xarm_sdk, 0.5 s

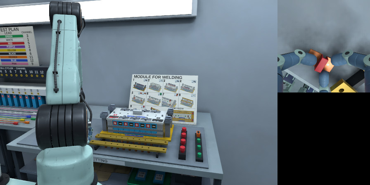R 330 169 12, 11 -3 -99, 28 -96 7, 27, tips 0 -22 132, 19 11 132, -19 11 132. Base. Camera -449 -319 526, 93 24 -28, 25 -97 -3
arm.set_servo_cartesian([329.8, 168.8, 12.3, 176.2, -5.5, 16.9])
arm.set_gripper_position(163)
arm.move_thumb(0.0, -21.7, 132.3)
arm.move_index(18.7, 11.0, 132.1)
arm.move_middle(-18.5, 10.9, 132.1)
base.move(0.0, 0.0, 0.0)

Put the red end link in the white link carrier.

arm.set_servo_cartesian([329.7, 168.6, 12.3, 176.2, -5.6, 16.9])
arm.set_gripper_position(85)
arm.move_thumb(0.0, -14.2, 132.3)
arm.move_index(12.3, 7.8, 132.1)
arm.move_middle(-12.1, 6.7, 132.2)
